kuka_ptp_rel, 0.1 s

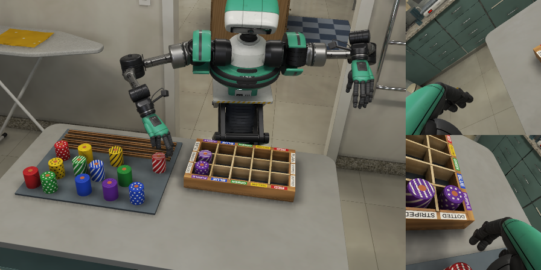R joints 66 76 -49 97 98 -65 -25, 539 -347 112, -1 0 -100, 76 65 0, 71, tips 15 4 124, 23 89 125, 6 89 125, -9 40 66, -21 39 59. L joints 110 90 -64 119 89 -88 29, 442 363 293, 0 0 -100, -100 0 0, 96, tips 15 12 123, 21 -106 124, 4 -106 125, -13 -107 122, -28 -104 102. Torso joints 189. Base. Camera 1873 -212 1057, -83 1 -55, 0 100 2

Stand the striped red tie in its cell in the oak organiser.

R: PTP_REL {A1 -0.48, A2 0.08, A3 -0.07, A4 -0.38, A5 0.20, A6 0.45, A7 -0.67}
